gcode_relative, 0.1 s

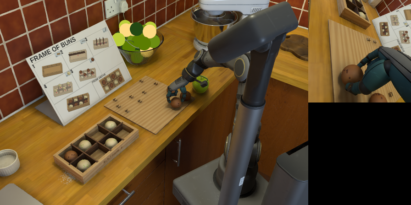R 468 -18 46, 0 0 -100, 40 92 0, 26, tips 13 11 104, 13 64 105, 5 37 58. Base. Camera -422 614 927, 67 -39 -63, -51 -86 0

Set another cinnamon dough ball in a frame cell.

G91 G1 X-3.7 Y15.9 Z9.4 A0.0 B0.0 C0.0 S10.9
